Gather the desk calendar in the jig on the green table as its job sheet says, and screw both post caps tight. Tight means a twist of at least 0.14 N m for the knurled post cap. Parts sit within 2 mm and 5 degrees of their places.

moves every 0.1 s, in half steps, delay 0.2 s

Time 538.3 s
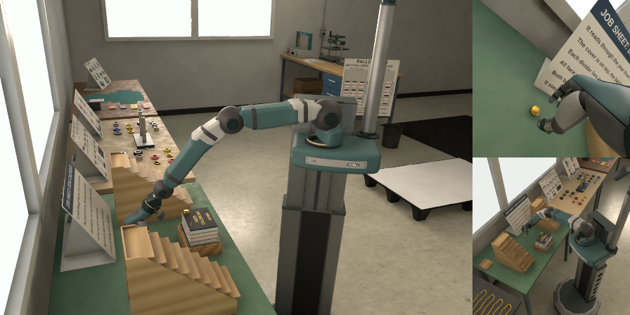C523 R411719559500600500401500488026t515519624i515575625m506543574e499602574

R497534492t501506499i501495499m500500499
R500530496t500500501i500499500m500500501
R502524498t500505499i500495499m500500499
R502514498t500497501i499502501m500500501
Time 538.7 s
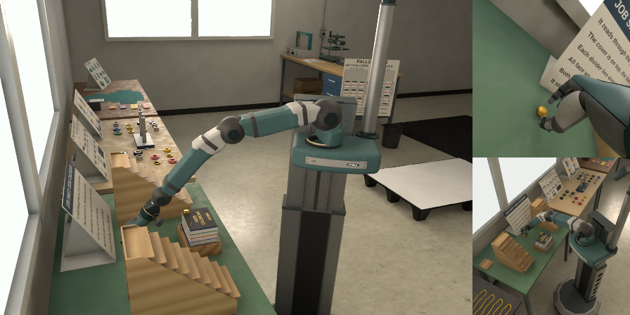C523 R410726557500600500401500487020t515523624i516572625m506544573e501612573

hold
R500500500
hold
hold
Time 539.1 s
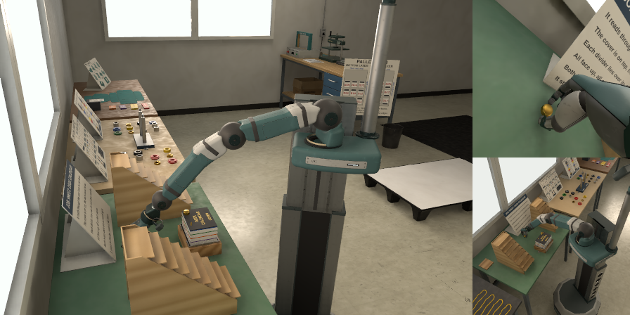C523 R410729557500600500401500487020t515522625i515572625m506543574e501616573

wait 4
Rt500507500i500495500
hold
Ri500494500
Rt500506500i500494500
Ri500494500
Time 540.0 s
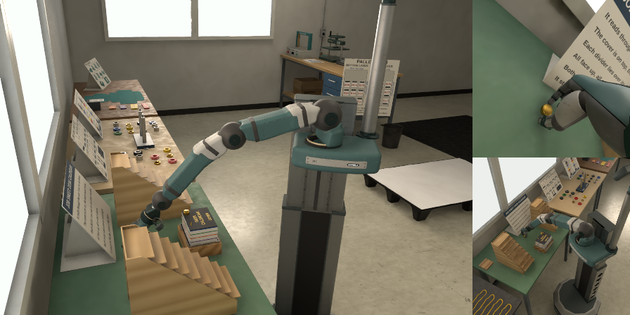C523 R410729557500600500401500487017t515525625i515570626m506543574e501616573

Rt499505500i500494500
Rt500504499i501495499
Rt500508497i501491497m500500498
Rt501513496i502487496m500500497
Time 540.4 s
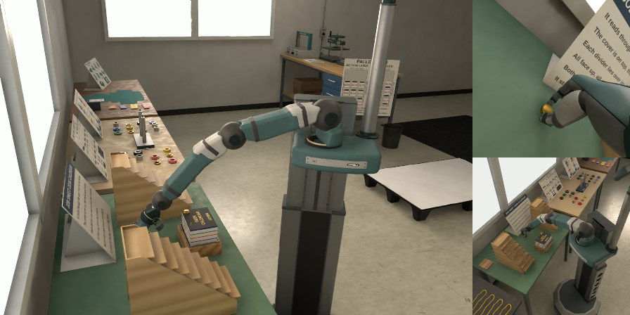C523 R410729557500600500401500487010t515530625i515565626m506543574e501616573

Rm500500497
R502490500t502514496m500500497
R502466500i502487496m500500497
R510440501500498502500m500500497
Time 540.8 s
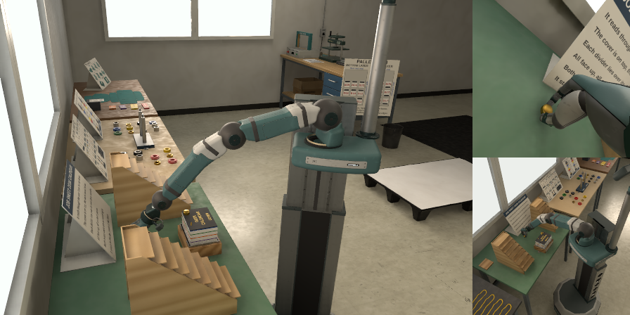C523 R410729557500600500401500487008t515531625i515564626m506544571e501616573

R533426505
R553418508500500500500t501513496m500500497
R563414509
R568414511m500500497
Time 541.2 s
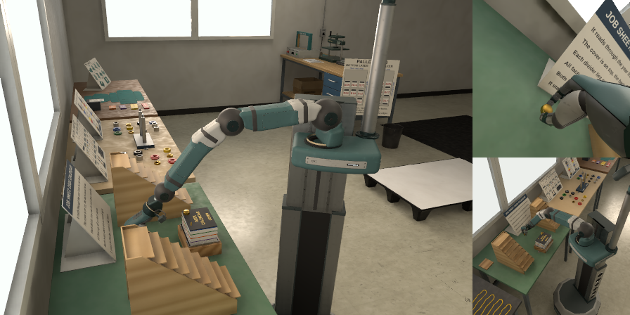C523 R413718557499600500401499486008t515531624i515564626m506544568e499600573

R570416511
R572420511m500501497
R580428514
R590446517
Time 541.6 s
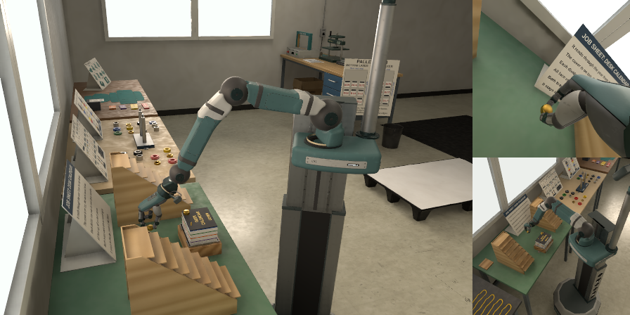C523 R427700560498600500401498486008t515531624i515564626m506544565e503573574

R598470518500502498500
R596492518
R588506517
R570512513
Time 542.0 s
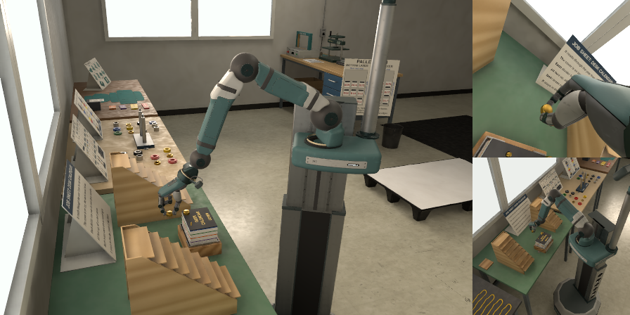C523 R447688563498600500401498487008t515531624i515564626m506545563e511555575

R545510509
R525506505
R508502501500500498500
hold
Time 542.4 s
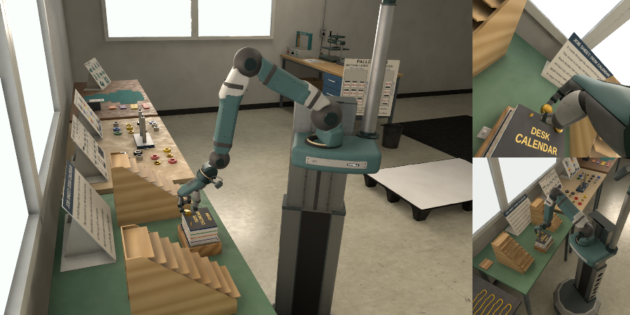C523 R461690566499600500401499487008t515531624i515564626m506545563e513552576

R500500500
hold
hold
R503510490500498498500
R506520479500496498500
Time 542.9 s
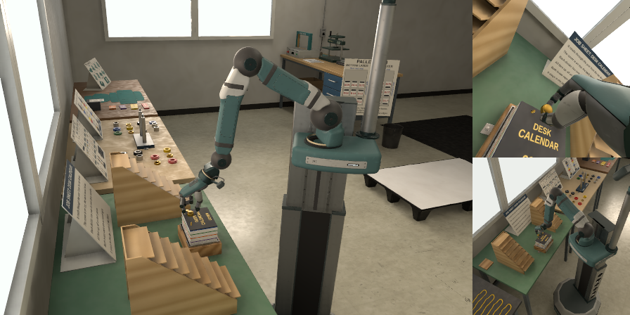C523 R463690566499600500401500487008t515531624i515564626m506545563e513552576

R506522481
R503518488500498500500
R502512496
hold
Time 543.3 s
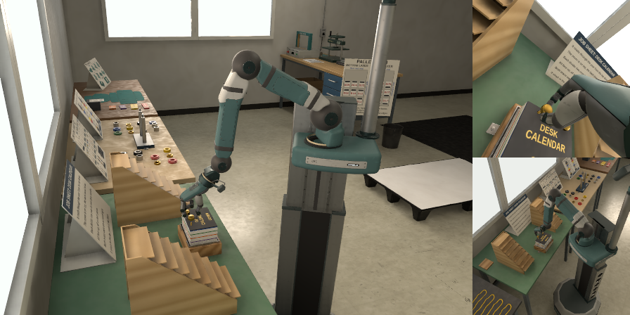C523 R464694563501600500401501486008t515531624i515564626m506545563e511555574

hold
hold
R500502498
R500506498
R500508498500500502500
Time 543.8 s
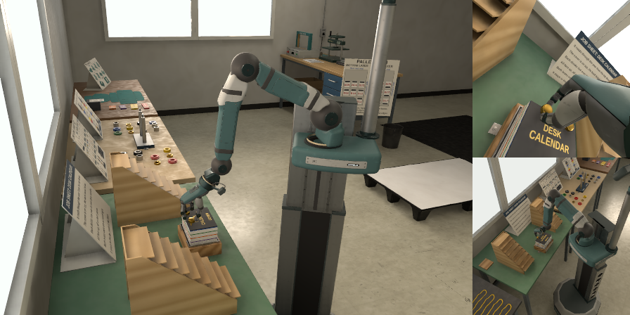C523 R464695563501600500401501485008t515531624i515564626m506545563e510556573

R502508498
R502506500
Rt503513496
hold
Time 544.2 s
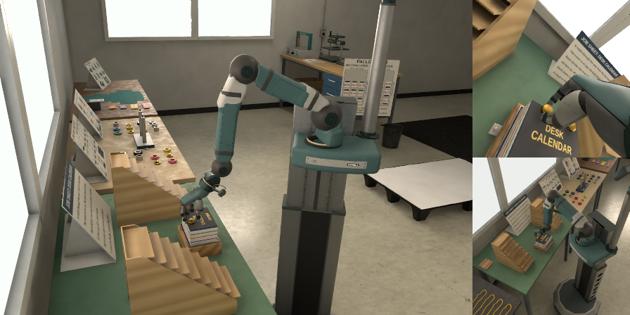C523 R464697562500600500401500485008t515531624i515564626m506545563e510558573

R500500498
hold
Rt500506498i501494498m500500501
Rt500496500i500504500m500500502
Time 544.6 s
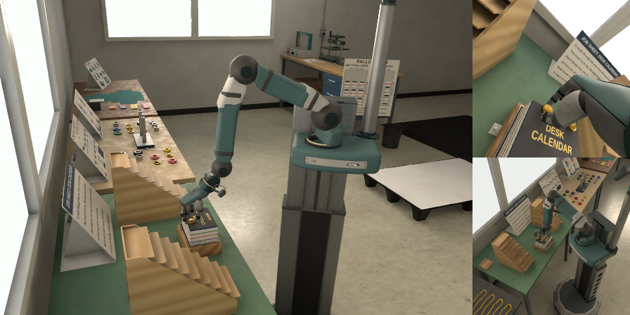C523 R464697562500600500401500485008t515531624i515564626m506545563e509558573

Rt499496500i502505500m500500503
Rt494497500i506503500m500500503
Rt488502500i511498500
Rt486506500i513494500m500500502
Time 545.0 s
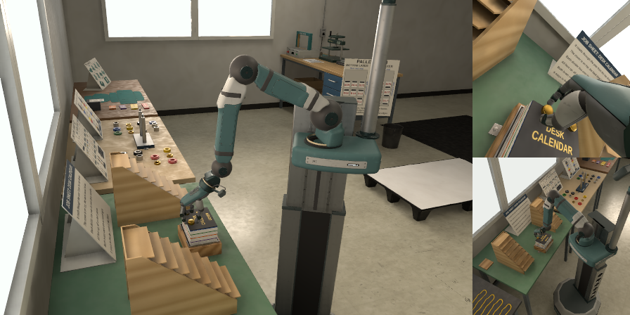C523 R464697562500600500401500485013t515528624i516567626m506545565e509558573

Rt491508500i509493500
Rt499509500i502492499m500500502
Rt507512499i496489498
Rt510513498i493487496
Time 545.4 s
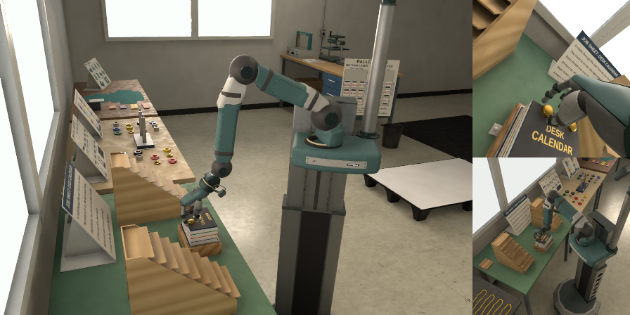C523 R464697562500600500401500485005t500533624i530562626m506545567e509558573

Rt512509499i495492498
hold
Rt511509498i495493497
Rt511510497i494493497
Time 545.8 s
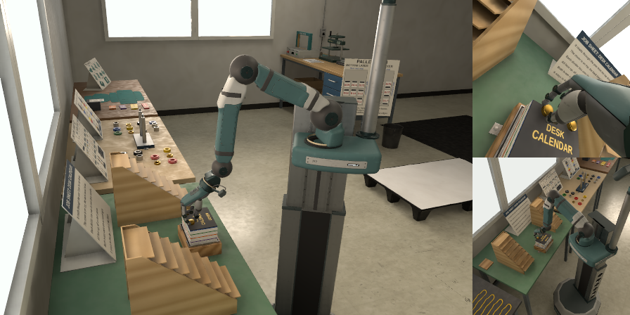C523 R464697562500600500401500485001t504535625i527558625m506545569e510558573

Rt512511496i494492496m500500501
Rt512512496i495491496
Rt510513495i495490496
Rt508514495
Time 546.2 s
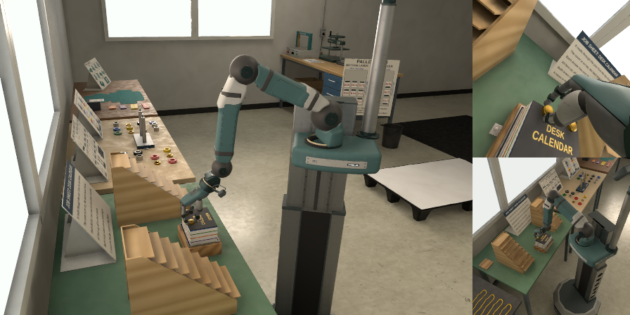C523 R464697562500600500401500485006t510532625i522561626m506545569e510558573

Rt507514495
Rt501499499i498502500
Rt499496500i498505500
Rt499495500i499505500
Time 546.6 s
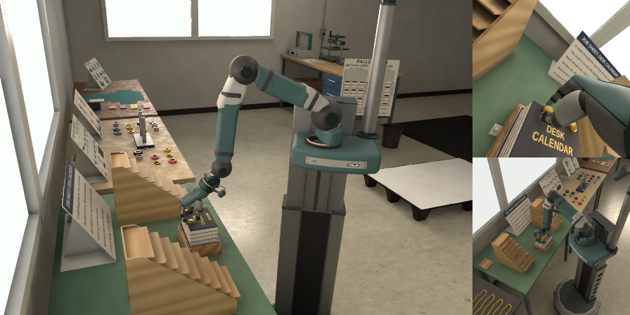C523 R464697562500600500401500485007t517532624i516563625m506545569e509558573

Rt495497500i503503500
Rt489500500i510500500
Rt485505500i514496500
Rt486507500i512493500
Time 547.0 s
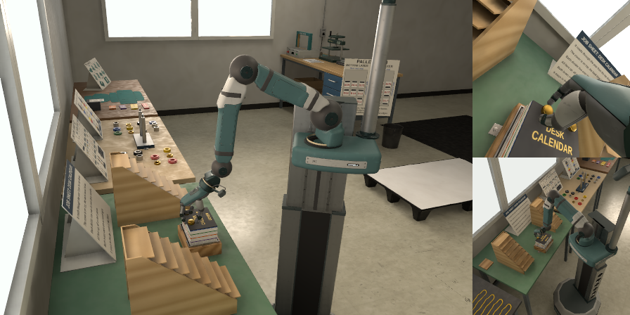C523 R464697562500600500401500485014t515527624i517568626m506545570e509558573

Rt494509500i505492500
Rt504511499i498490498
Rt510513498i494487496
Rt512509499i494491497
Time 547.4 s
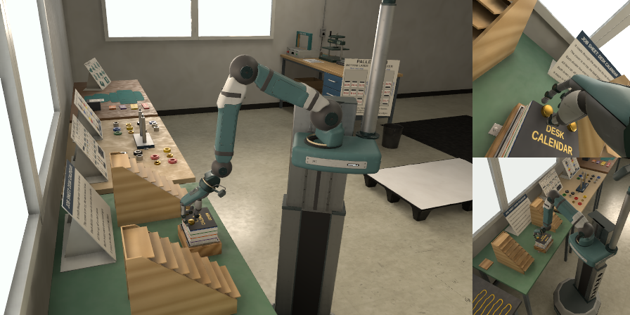C523 R464697562500600500401500485005t500533625i530562626m506545570e510558573

hold
Rt511508499i495493498
Rt511510497i495493497
Rt512510497i495492497
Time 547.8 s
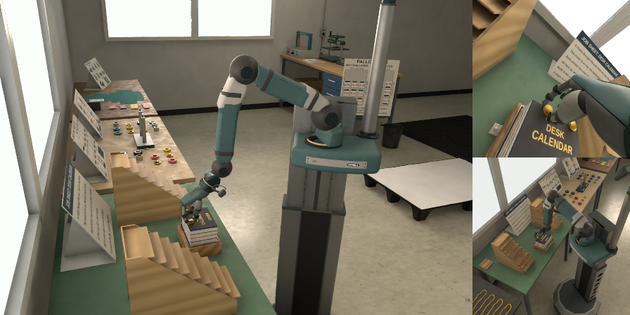C523 R464697562500600500401500485002t504534625i526558625m506545570e510558573

Rt512511496i495491496
Rt512513496i495490496
Rt510514495i495489496
Rt508514495
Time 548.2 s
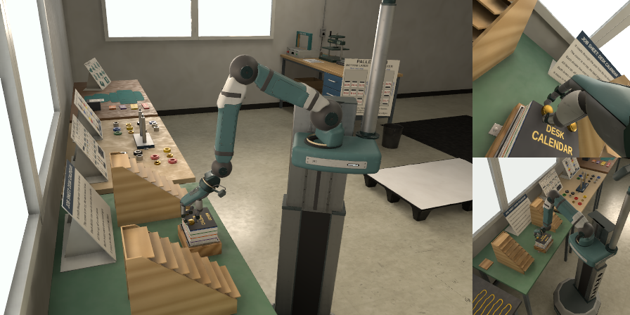C523 R464697562500600500401500485007t510531625i521562626m506545570e509558573

Rt503500499i497501500
Rt501497500i499504500
Rt500496500i499505500
Rt497497500i501504500
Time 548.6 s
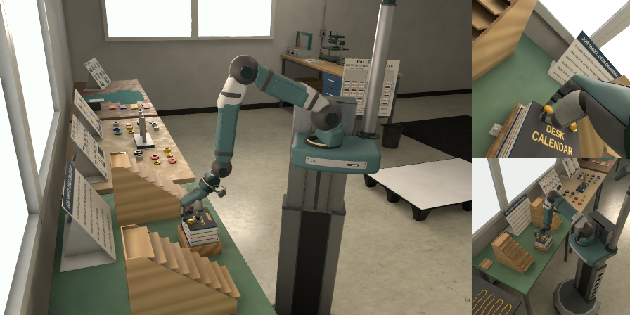C523 R464697562500600500401500485009t517530624i515564626m506545570e509558573

Rt491499500i507501500
Rt486503500i513497500
Rt485507500i513494500
Rt491508500i508493500
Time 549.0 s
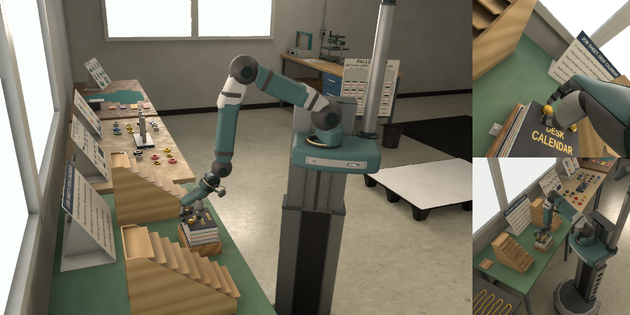C523 R464697562500600500401500485014t511527625i520568626m506545570e509558573

Rt500510499i500491499
Rt508512498i495488497
Rt511513498i494487496
Rt512508499i496492497
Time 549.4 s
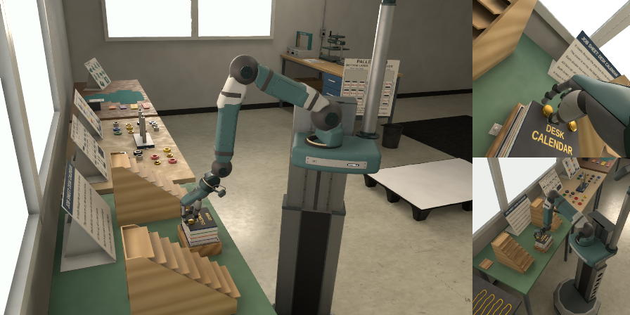C523 R464697562500600500401500485001t501536625i529559625m506545570e509558573

Ri495493497
Rt512509498i495493497
Rt512510497i494492497
R500500500t512511496i494491496
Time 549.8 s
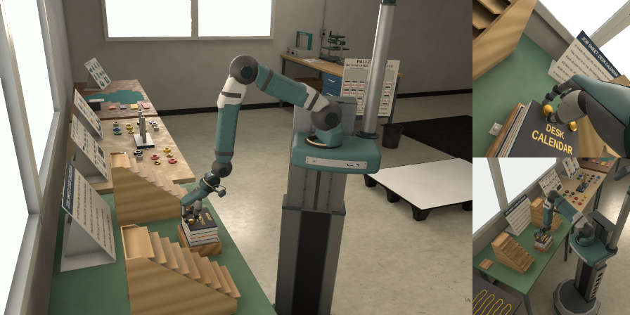C523 R464697562500600500401500485002t504534625i526559625m506545570e509558573

Rt512512496i494491496
Rt511513495
Rt509514495i497488496
hold
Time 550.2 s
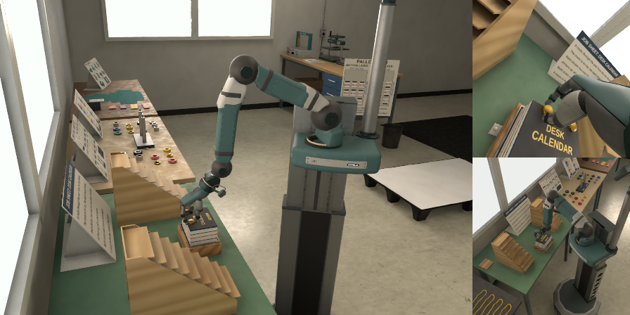C523 R464697562500600500401500485008t512531625i519563626m506545570e509558573

Rt501499500i498502500
Rt500495500i499505500
Rt499495500
Rt494497500i505502500
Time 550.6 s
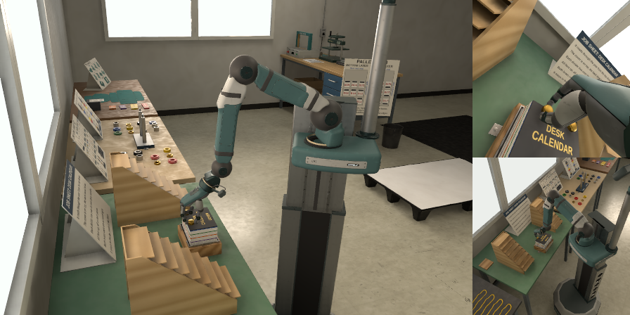C523 R464697562500600500401500485010t517531624i515565626m506545570e509558573

Rt488501500i511499500
Rt484506500i514495500
Rt488508500i511493500
Rt497509499i504492499
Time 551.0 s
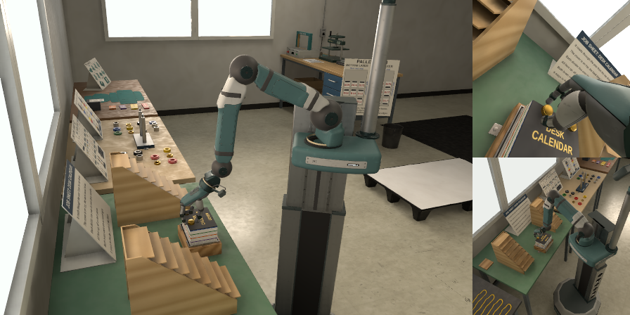C523 R464697562500600500401500485013t508528625i523568626m506545570e509558573

Rt506511499i497489498
Rt510513498i493487496
Rt511509500i494491498
Rt511508499i495493498
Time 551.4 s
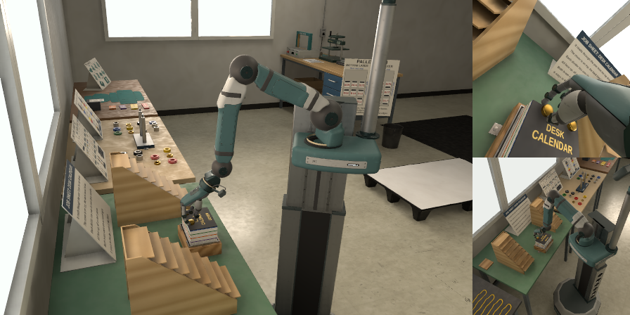C523 R464697562500600500401500485000t502536624i528558625m506545570e509558573

Rt511509498
Rt511510497i495492496
Rt511511496i494492496
Rt512511496i494491496
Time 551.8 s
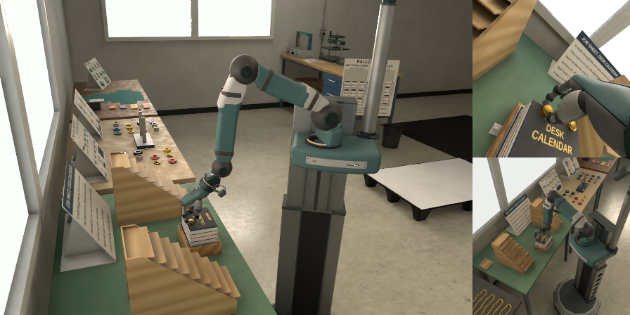C523 R464697562500600500401500485003t505534625i525559626m506545570e510558573

Ri495490496
Rt510514495
Ri498488496
Rt502500499i497501500
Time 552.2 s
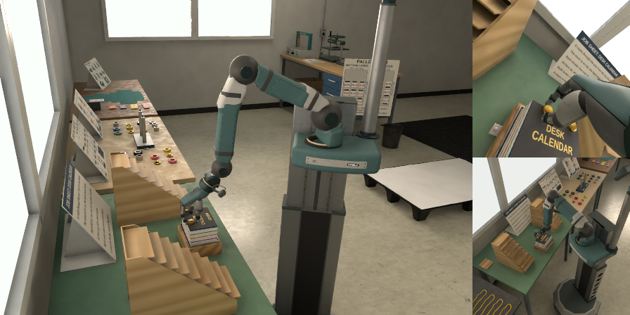C523 R464697562500600500401500485008t513531625i518563626m506545570e509558573

Rt501496500i498504500
Rt500495500i499505500
Rt496497500i502503500
Rt490500500i508500500
